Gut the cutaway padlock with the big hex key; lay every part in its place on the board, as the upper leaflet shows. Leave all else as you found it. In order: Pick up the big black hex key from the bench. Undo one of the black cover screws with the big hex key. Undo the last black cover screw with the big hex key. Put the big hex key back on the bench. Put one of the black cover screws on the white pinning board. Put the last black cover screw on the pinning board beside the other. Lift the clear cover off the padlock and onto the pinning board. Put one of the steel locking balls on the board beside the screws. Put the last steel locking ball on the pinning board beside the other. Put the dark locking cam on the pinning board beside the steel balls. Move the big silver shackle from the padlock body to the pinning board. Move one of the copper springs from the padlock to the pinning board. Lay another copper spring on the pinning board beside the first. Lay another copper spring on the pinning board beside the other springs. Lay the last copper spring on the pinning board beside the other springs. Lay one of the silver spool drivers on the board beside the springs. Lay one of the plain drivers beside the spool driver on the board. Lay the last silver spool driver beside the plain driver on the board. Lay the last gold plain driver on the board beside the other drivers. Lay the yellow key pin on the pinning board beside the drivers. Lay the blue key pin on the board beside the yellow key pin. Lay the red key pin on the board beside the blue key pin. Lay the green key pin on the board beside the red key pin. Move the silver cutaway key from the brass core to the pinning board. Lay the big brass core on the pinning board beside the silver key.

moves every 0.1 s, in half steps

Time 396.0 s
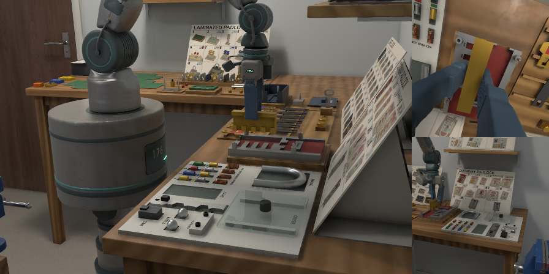C516 R527579555498600497533503594023e470443582

R442494416487500504500
R443496418487500504500
R447498417487500504500
R447500417485500505500
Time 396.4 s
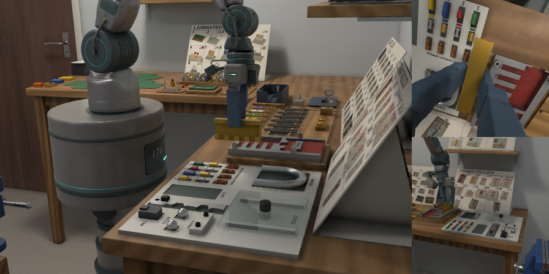C516 R515580537496599489532512594023e466442576

R447502417485500505500
R445504417485502505500
R447506417483500506500
R448508416483500506500
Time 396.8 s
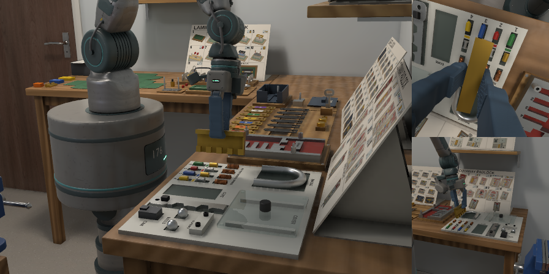C516 R504582518492597479532523592023e464443570

R448508416483500506500
R448506416483500506500
R449506418485500505500
R454512425485500505500
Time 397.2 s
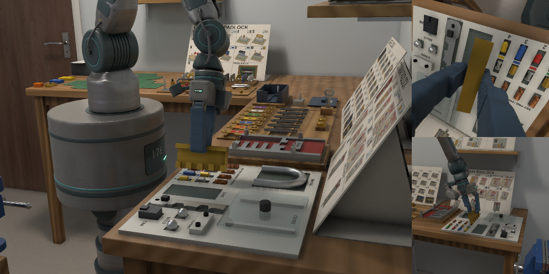C516 R493585500489594469531533589023e463446562

R460520438485500505500
R476528460487500504500
R489532480491500503500
R496520495
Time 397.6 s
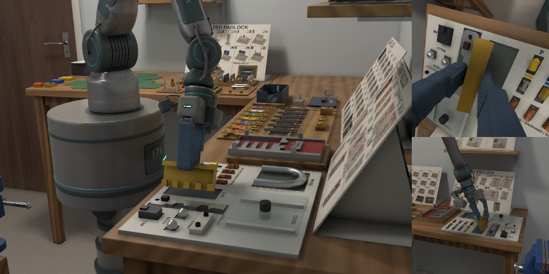C516 R487592490486591461530541586023e466451554

hold
hold
hold
R499496503498500501500
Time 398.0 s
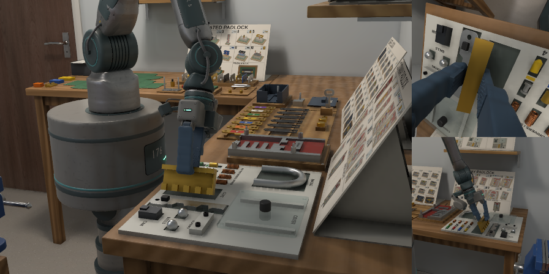C516 R487593490486591461529542586023e466451553

hold
R499498504
R499502504
R502508506499500498500
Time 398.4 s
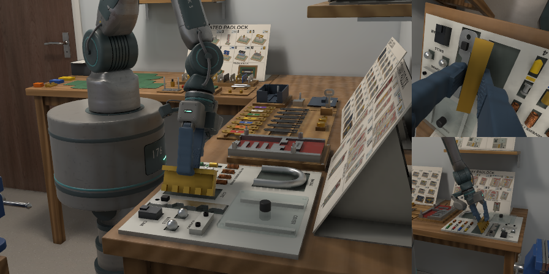C516 R487594490486591460529542586023e467452553

R502510506
R500506506
R499500504500500500500
hold
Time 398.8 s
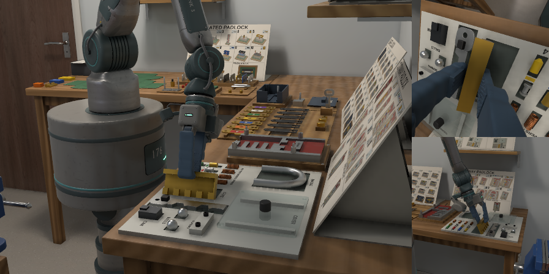C516 R488596490486591460530542586023e468453552

hold
R497502503502500499514
R497502503502500499507
hold
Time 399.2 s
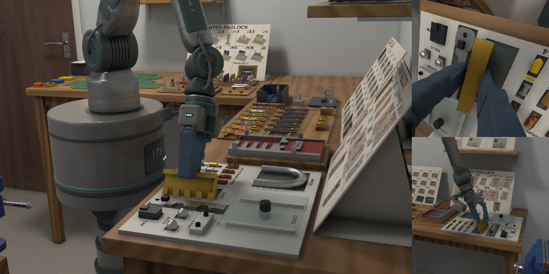C516 R488596490486591461530542586023e468453552

hold
hold
R499498503
hold
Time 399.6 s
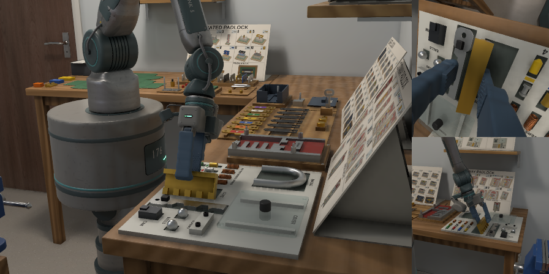C516 R488596491486591461530541586033e468453551

hold
hold
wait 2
R501500508504500499500
R503504516509500497500
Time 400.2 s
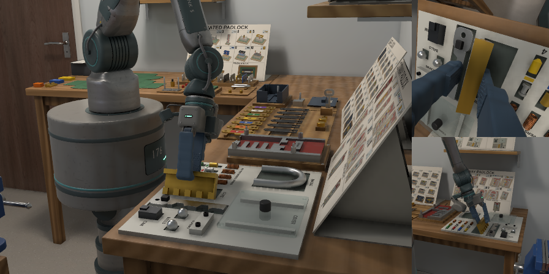C516 R488597491487592462530540587030e468453551

R504508518513500496500
R504510518513500496500
R503514516513500496500
R503514516513500495500
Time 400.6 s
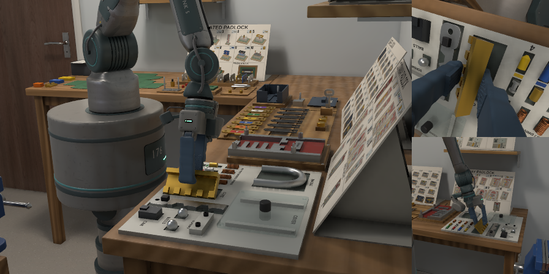C516 R489599495490595471531530590030e467454550

R503510514513500495500
R503504514513500495500
R504500511509500495500
R503498508505500496500
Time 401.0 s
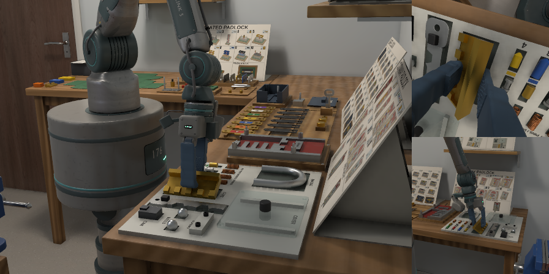C516 R490601497493598480532521592031e467454548

R501498508506500498500
R501498508506500498500
hold
R499498504
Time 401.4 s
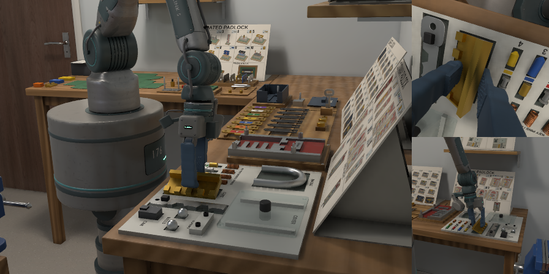C516 R490601498494598483532518593030e466454548

R499498504502500499500
R499496504504500499500
R499496504504500499500
R499496504504500499500
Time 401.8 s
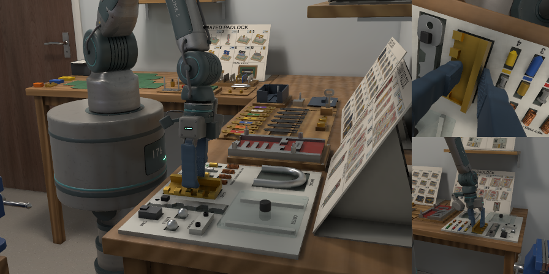C516 R490601499494599485532516593030e466455548

R500496506
hold
R499498504
hold
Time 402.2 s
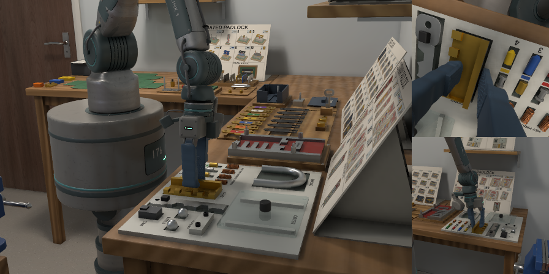C516 R491601499495599486532515593030e466454548

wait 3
R499498504
hold
R499496503
hold
hold
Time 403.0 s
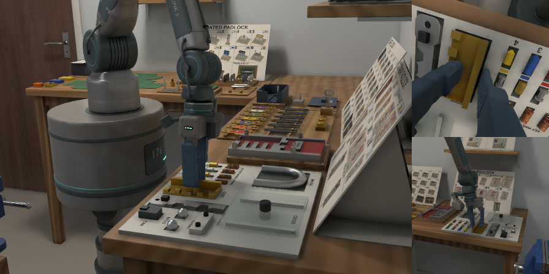C516 R491601499495599486532515593030e466454548

R499482504
R499464504
R499456504
R499462504
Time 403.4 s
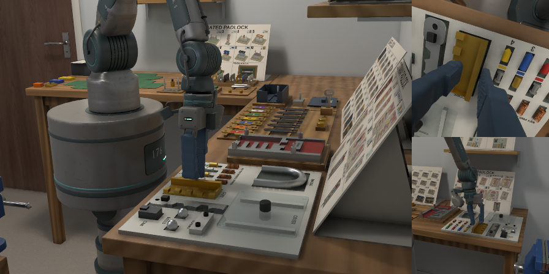C516 R491595500495599486532515593030e464451551

R499476503
hold
hold
hold
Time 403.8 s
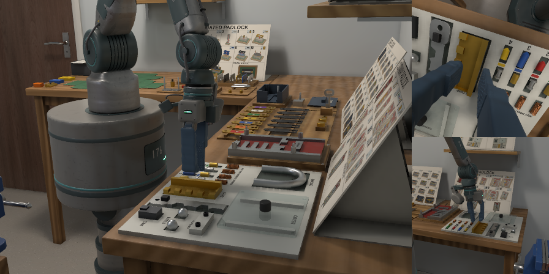C516 R491593500495599486532515593030e462450553

R496464501499500498540
R494432500501500497540
R486416496508500497540
R479416488512500498540
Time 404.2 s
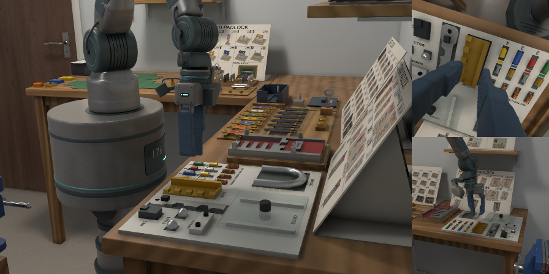C516 R489581499496599488533513594030e457445559

R478414484511500496540
R477414487511500496540
R477414487512500498540
R478420486512500498524
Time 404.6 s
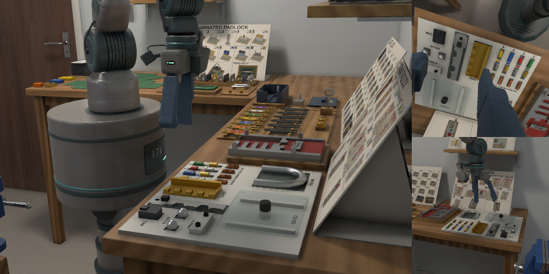C516 R484563495499600497533503594081e448440564

R487450492
R494482500
R499498503500500500500
hold
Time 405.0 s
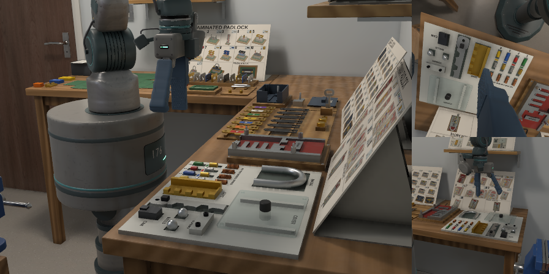C516 R483556494500600500533500595090e446440566

R499498503
hold
hold
hold
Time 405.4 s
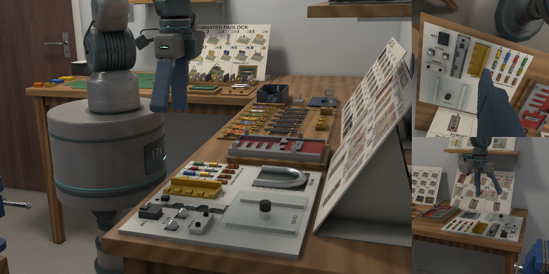C516 R483557494500600500533500594090e446440566

hold
hold
hold
hold
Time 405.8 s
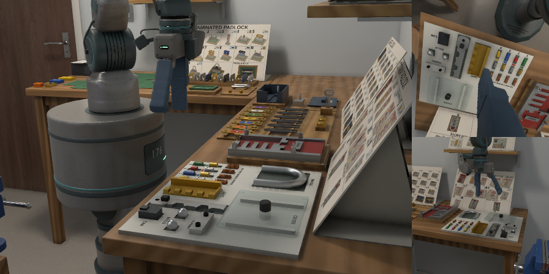C516 R483557494500600500533500594090e446440566

done
